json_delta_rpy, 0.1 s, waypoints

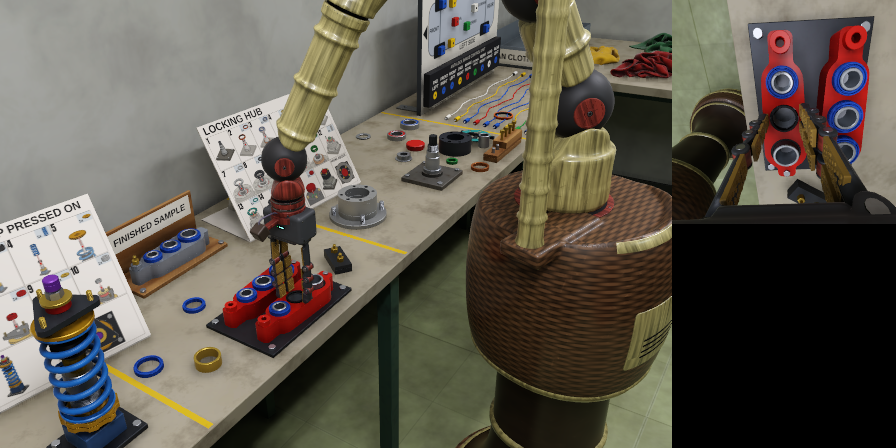R 332 437 66, 0 0 -100, 97 25 0, 44. Base. Camera -576 1043 799, 69 -54 -48, -64 -77 -5

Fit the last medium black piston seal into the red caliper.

{"arm": {"position": {"x": 0.3, "y": -0.2, "z": 4.0}, "rotation": {"roll": 0.2, "pitch": -0.3, "yaw": 0.1}}, "base": {"forward": -0.3, "left": 0.6, "turn_left": 0.0}}
